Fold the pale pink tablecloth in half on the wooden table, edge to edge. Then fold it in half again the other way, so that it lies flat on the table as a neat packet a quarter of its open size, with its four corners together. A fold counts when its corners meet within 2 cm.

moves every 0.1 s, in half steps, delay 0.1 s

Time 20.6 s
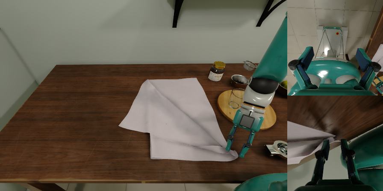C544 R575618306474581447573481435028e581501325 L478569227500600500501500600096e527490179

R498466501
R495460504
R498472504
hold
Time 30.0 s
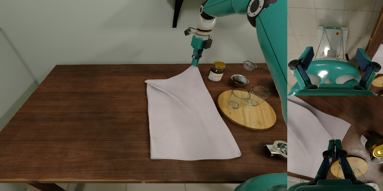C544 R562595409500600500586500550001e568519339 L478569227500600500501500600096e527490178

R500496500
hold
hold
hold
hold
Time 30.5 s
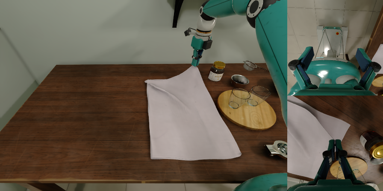C544 R562595409500600500586500550001e568519339 L477569227500600500501500600096e527490178

R508514506499498493500
R516532516497494484500
R522548520498490479500
R531554521498490476500
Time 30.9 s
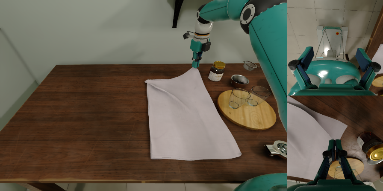C544 R565600411508600499585494553001e567523341 L477569227500600500501500600096e527490178

R538556520496490474500
R541556520496488477500
R537552516496488483500
R530544511497492487500
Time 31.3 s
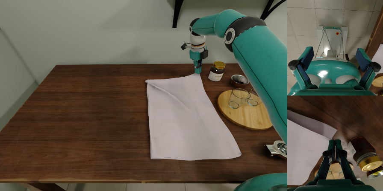C544 R573613415525597497577481560001e565538347 L477569227500600500501500600096e527490178

R523534509499494493500
R516524507499496496513
R511510504
R505500503502500499518
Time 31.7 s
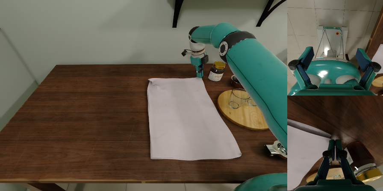C544 R577620417531595496574479564003e566547349 L478569227500600500501500600096e527490178

R504494505
R503494503
R504496502
R504492502
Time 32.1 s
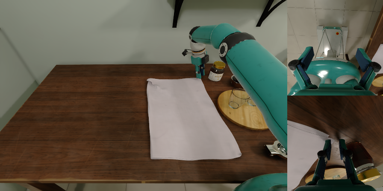C544 R578619418531595497574478563019e566548349 L477569227500600500501500600096e527490179

R501484502
R500474500
R497462497
R496456495
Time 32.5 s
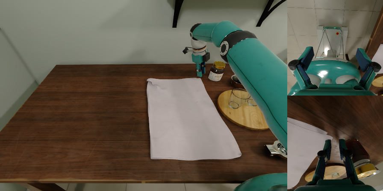C544 R578616418531595497574478563019e566547349 L477569227500600500501500600096e527490179

R497470497
R499490498
hold
R500498500
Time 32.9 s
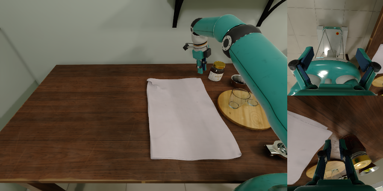C544 R578611417531595497574478564019e566543348 L477569227500600500501500600096e527490179

R497496497500502500500
R480484483505518503500
R459472464512536505503
R443466448515550506500
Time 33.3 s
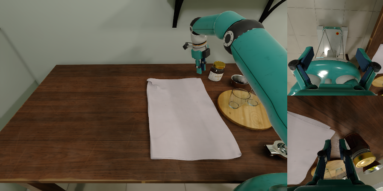C544 R575609415529596497580477555019e566539347 L478569227500600500501500600096e527490179

R435470442516558507504
R432480442516562507500
R433486439515564508500
R433492439515564508500
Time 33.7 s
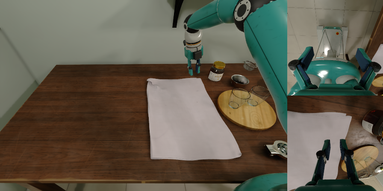C544 R560604402524597498596477513023e562521340 L477569227500600500501500600096e527490179

R433494439513564510500
R433498439512564508503
R432498442511564509504
R432498442511564509500
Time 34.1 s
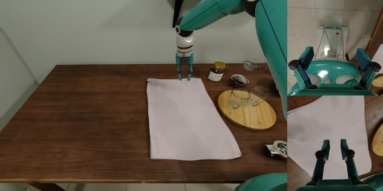C544 R545603389517599499592484464027e558511332 L477569227500600500501500600096e527490179

R433498439509564508500
R433498439506564508500
R432500442506564510500
R432508442506564510503
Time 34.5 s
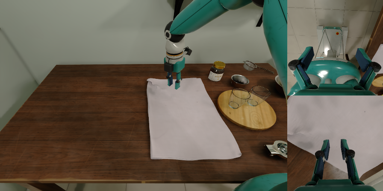C544 R530603376511599499565492425027e555505326 L477569227500600500501500600096e527490179

R434514441505564509500
R434526441504564507500
R437534444502562509500
R447536453502552509500
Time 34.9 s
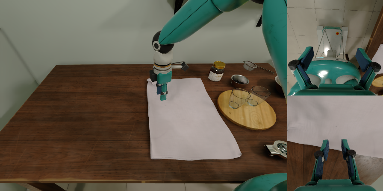C544 R515608363504600500523499403030e550503323 L477569227500600500501500600096e527490179

R460532465501540507500
R479518478500522506500
hold
R501496502500500500500
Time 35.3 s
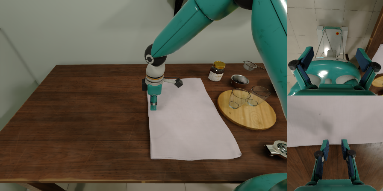C544 R507614356500600500499500400030e546505323 L477569227500600500501500600096e527490178

hold
R500498500500500500500
hold
R500500500
R501510502
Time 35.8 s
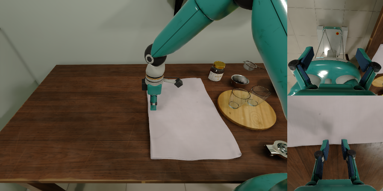C544 R507614356500600500499500400030e546505323 L477569227500600500501500600096e527490179

R501522502
R503528500
R502526499
R500520500
